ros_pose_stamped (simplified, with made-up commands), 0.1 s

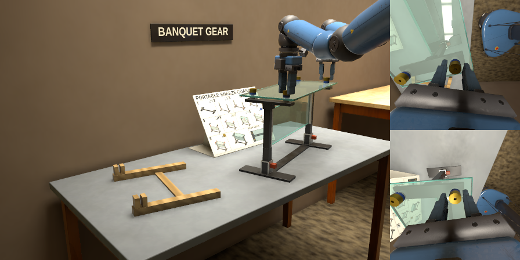R 537 -685 343, 0 0 -100, -100 -6 0, 36. L 560 -209 343, 0 1 -100, -86 50 0, 36. Base. Camera 132 1030 532, 54 -80 -25, -83 -55 -2
right_pose: {position: {x: 0.5370, y: -0.6852, z: 0.3428}, orientation: {x: 0.728, y: -0.686, z: -0.001, w: 0.002}}
right_gripper: {position: 0.0361}
left_pose: {position: {x: 0.5605, y: -0.2089, z: 0.3431}, orientation: {x: -0.498, y: 0.867, z: 0.001, w: 0.003}}
left_gripper: {position: 0.0359}
base: {forward: 0.0000, left: 0.0000, turn_left: 0.000}

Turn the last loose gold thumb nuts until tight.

right_pose: {position: {x: 0.5364, y: -0.6858, z: 0.3423}, orientation: {x: 0.704, y: -0.711, z: -0.001, w: 0.002}}
right_gripper: {position: 0.0211}
left_pose: {position: {x: 0.5608, y: -0.2091, z: 0.3426}, orientation: {x: -0.487, y: 0.873, z: 0.001, w: 0.003}}
left_gripper: {position: 0.0209}
base: {forward: -0.0001, left: 0.0000, turn_left: 0.000}
